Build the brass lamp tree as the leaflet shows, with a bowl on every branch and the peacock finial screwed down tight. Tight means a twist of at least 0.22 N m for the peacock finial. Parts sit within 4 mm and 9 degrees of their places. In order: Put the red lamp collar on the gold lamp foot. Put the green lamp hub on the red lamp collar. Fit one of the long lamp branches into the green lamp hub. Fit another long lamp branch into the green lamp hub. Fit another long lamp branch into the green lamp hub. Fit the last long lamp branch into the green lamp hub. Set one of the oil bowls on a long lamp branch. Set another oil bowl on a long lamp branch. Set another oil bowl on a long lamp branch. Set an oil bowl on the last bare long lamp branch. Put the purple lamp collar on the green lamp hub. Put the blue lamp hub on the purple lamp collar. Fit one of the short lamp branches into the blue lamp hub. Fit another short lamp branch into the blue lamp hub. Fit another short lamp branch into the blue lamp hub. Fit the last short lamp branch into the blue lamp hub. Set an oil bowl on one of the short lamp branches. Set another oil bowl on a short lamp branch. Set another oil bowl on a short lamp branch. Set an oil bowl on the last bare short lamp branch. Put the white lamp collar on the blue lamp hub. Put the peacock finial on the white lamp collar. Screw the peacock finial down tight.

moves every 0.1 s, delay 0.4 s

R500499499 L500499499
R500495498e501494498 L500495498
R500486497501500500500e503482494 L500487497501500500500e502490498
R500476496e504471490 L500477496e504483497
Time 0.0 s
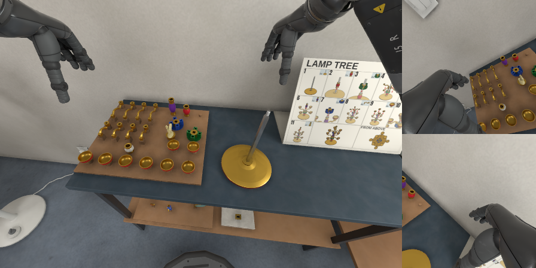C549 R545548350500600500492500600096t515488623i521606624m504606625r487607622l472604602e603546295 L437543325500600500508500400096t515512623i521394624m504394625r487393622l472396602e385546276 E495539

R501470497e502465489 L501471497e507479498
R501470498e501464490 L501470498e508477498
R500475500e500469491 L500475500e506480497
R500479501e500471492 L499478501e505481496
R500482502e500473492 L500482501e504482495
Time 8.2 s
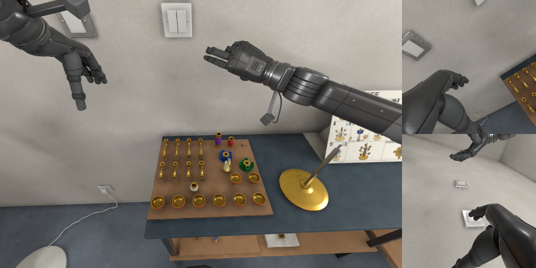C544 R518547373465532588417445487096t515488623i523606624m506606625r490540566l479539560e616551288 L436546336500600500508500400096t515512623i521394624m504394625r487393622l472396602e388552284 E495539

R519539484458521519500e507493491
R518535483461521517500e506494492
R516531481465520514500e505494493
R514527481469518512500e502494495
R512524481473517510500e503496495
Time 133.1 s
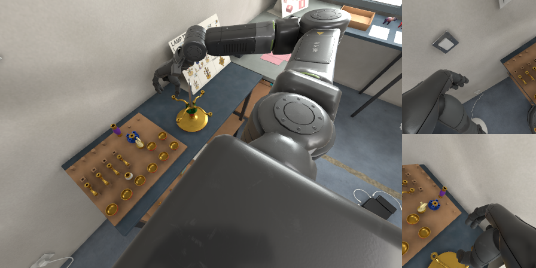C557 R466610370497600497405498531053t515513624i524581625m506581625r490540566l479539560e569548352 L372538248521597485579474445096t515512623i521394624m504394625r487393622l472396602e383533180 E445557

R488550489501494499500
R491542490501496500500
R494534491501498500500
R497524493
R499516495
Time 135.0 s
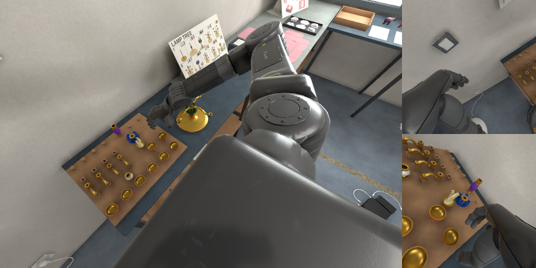C557 R454651359500600500401500513053t515513624i524581625m506581625r490540566l478539560e544560361 L372538248521597485579474445096t515512623i521394624m504394625r487393622l472396602e383533180 E445557

R499516488
R499522489
R499523492t500505500i500495500m500495500
R500519495
R500511498t500505500i500495500m500495500
Rt500504500i500495500m500495500
R500500500t500503500i500495500m500495500
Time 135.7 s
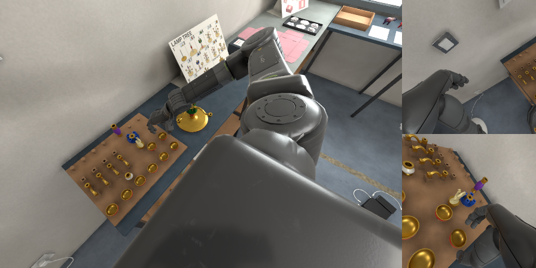C557 R454657355500600500401500513053t515513624i524581625m506581625r490540566l478539560e542564361 L372538248521597485579474445096t515512623i521394624m504394625r487393622l472396602e383533180 E445557

Rt500503500i500495500m500495500
Rt500499500i500495500m500498500
Rt500502500i500499500
Rt501511498i499496499m500495498r500500498l500500498
Rt501519496i499493498m500492497r500500497l501500497
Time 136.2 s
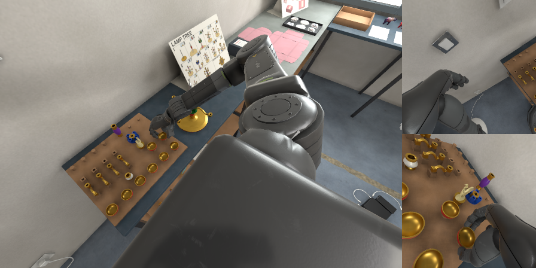C557 R453662354500600500401500513039t515519624i524573625m506573625r490540566l478539560e540568360 L372538248521597485579474445096t515512623i521394624m504394625r487393622l472396602e383533180 E445557

R501496499t501520496i499491498m500491497r500500497
R501490499t501520496i499489498m500490497r500500497l501501497e501492502
R501484499r500500497
R500481499r500500497l500500498
R500480499r500500497l500500498
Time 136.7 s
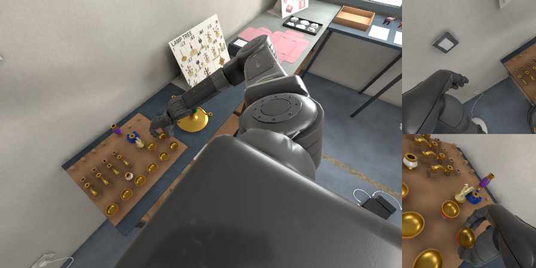C557 R453663354500600500401500513035t515521624i523571625m506571625r490540564l479539558e540568360 L372538248521597485579474445096t515512623i521394624m504394625r487393622l472396602e384533180 E445557

R500478499
R501482499r500501497l500501498
hold
R501496499
Rr500501499l500501499
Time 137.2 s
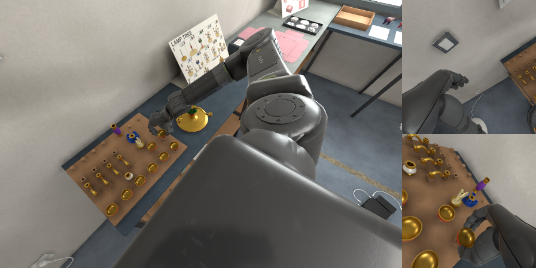C557 R453656354500600500401500513035t515521624i524570626m507571625r490540560l479540554e542563361 L372538248521597485579474445096t515512623i521394624m504394625r487393622l472396602e384533180 E445557

hold
R500498500
R501493501r499501499
R501486504
R504482512
R506481522
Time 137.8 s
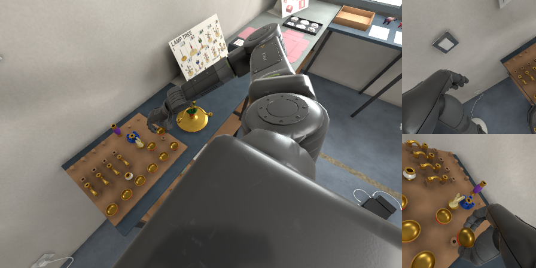C557 R454651354500600500401500513035t515521624i524570626m507571625r490542557l478541552e543561361 L372538248521597485579474445096t515512623i521394624m504394625r487393622l472396602e383533180 E445557

R509480534
R511478542
R513474550
R513472552
R513472552499499500500
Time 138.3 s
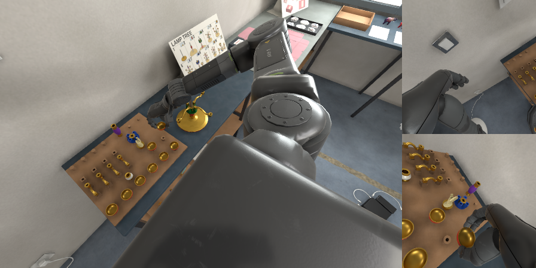C557 R455646359500600500401500513035t515521624i524570626m507571625r490542556l478542551e546557361 L372538248521597485579474445096t515512623i521394624m504394625r487393622l472396602e384533180 E445557

R512474549
R511478542
R509483534e497496501
R507492525
R504500518
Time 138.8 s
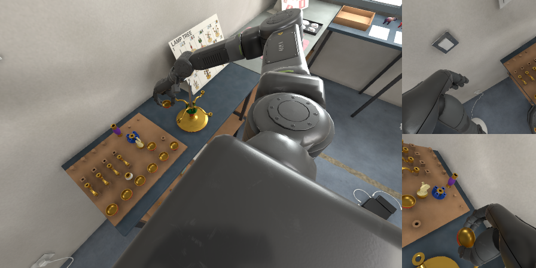C557 R460634383500600499401500513035t515521624i524570626m507571625r490542556l478542551e551552360 L372538248521597485579474445096t515512623i521394624m504394625r487393622l472396602e383533180 E445557

R503509510
R502512504
R501508500
hold
hold
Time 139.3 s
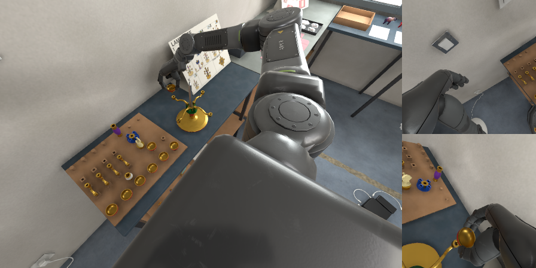C557 R464628400500600499401500512035t515521624i524570626m507571625r490542556l478542551e549551360 L372538248521597485579474445096t515512623i521394624m504394625r487393622l472396602e383533180 E445557

hold
hold
hold
hold
R500498498
hold
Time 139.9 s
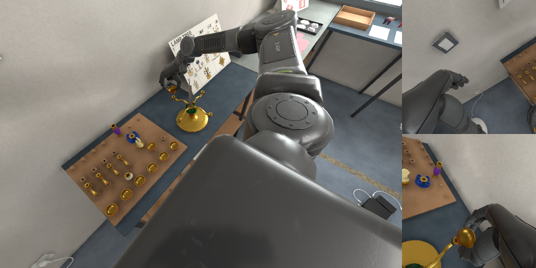C557 R465632401500600499401500513035t515521624i524570626m507571625r490542556l478542551e548553361 L372538248521597485579474445096t515512623i521394624m504394625r487393622l472396602e383533180 E445557

R500498498
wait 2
R500502499t502520495m499491498r500501500
R500505498500500501500
R500508498
R500507498
R500506499
R500504499
R501504498
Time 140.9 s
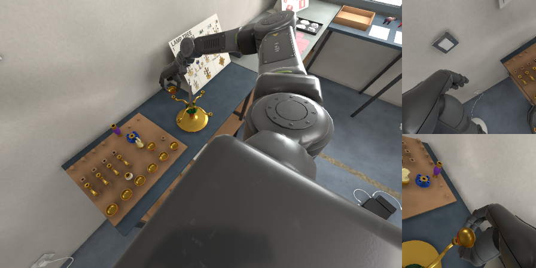C557 R464633401500600499401500512035t515521624i524571626m506571625r490543556l478542551e547553361 L372538248521597485579474445096t515512623i521394624m504394625r487393622l472396602e383533180 E445557

R500503498
R500502499
R500500499
hold
hold
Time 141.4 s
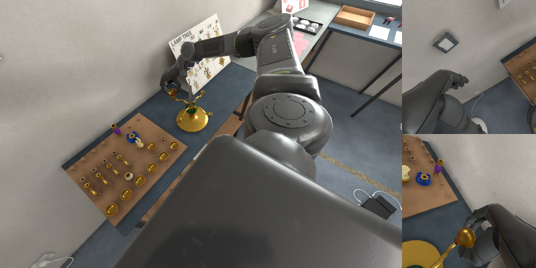C557 R464636401500600499401500513035t515521624i524571626m506571626r490543556l478542551e546555361 L372538248521597485579474445096t515512623i521394624m504394625r487393622l472396602e383533180 E445557

R501500499
R501502499
R500504499
R500504499t501515497i499492498m500493498
Rt500505499i500497499m500498499
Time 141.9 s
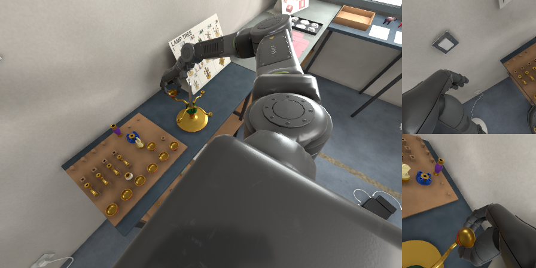C557 R464637401500600499401500513035t515521624i524571626m506571626r490543556l478542551e546555361 L372538248521597485579474445096t515512623i521394624m504394625r487393622l472396602e383533180 E445557

Rt500499500i500501500m500501500
R500498498t500499500i500501500m500501500
Rt500499500i500502500m500502500
Rt500498500i500502500m500502500
Rt500495500i500506500m500506500r500499501l500499501
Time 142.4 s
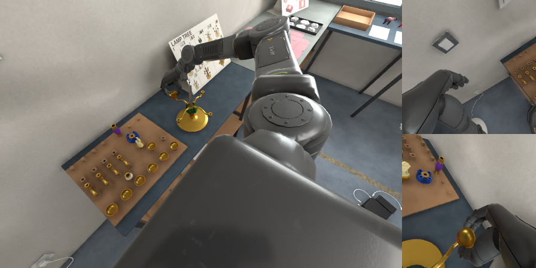C557 R465639401500600499401500513036t515520624i524571625m506572625r490543556l478542551e545556361 L372538248521597485579474445096t515512623i521394624m504394625r487393622l472396602e383533180 E445557

Rt500494500i500507500m500507500r500500503l500498504
Rt500496500r500498506l500499504
Rr500499503l501500502
Rr500497504l501498503
Rr500498503l501498503
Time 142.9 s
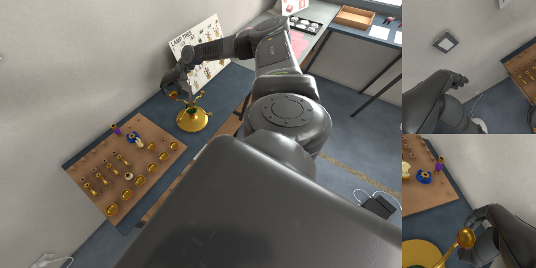C557 R464639401500600499401500513046t515516624i524576626m506577626r490542557l478541552e545556361 L372538248521597485579474445096t515512623i521394624m504394625r487393622l472396602e383533180 E445557

Rr500499503l501499504
Rr500500502l501500502
R500497499l500501501
R500492499r500501501
R500485498
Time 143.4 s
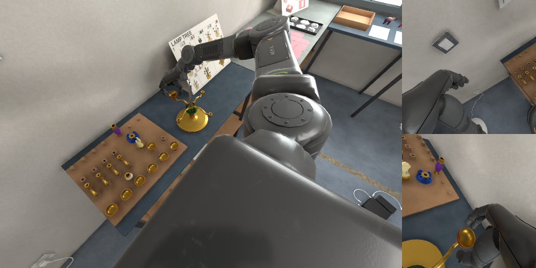C557 R464639401500600499401500513052t515513624i524580626m506581626r490539564l479538558e545556361 L372538248521597485579474445096t515512623i521394624m504394625r487393622l472396602e383533180 E445557

R501479495
R501479490500499500500t500499500i500501500
R500484480500495500500
R500492470500490500500
R500497459500483500500e507495499
R500499450500476500500e507496498
